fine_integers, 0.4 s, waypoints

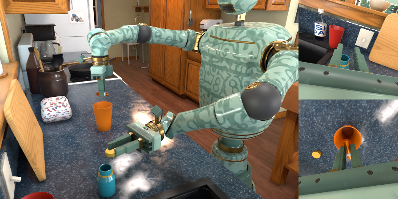R 602 -148 164, 0 -1 -100, -50 -86 1, 12. L 659 212 130, 97 25 -2, 25 -97 2, 26. Camera 806 744 489, -39 -84 -37, -91 42 1
60159,-14756,16406,30262,-8161,52,1239,65870,21247,12975,-21103,-2857,-20789,2639

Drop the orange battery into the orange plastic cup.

60157,-14779,11265,30270,-8147,59,0,65880,21246,12964,-21114,-2867,-20781,2639
